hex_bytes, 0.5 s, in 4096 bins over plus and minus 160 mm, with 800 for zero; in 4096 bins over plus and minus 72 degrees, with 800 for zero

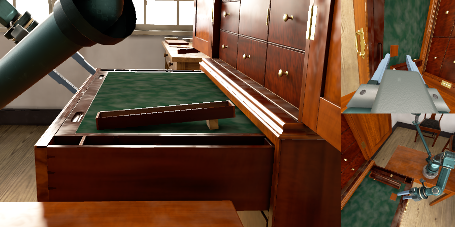R -189 148 884, 69 68 25, 69 -72 5, 46. Camera 344, 1 24 97, 100 -2 0

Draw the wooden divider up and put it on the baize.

81F8BD63A7FB806802006
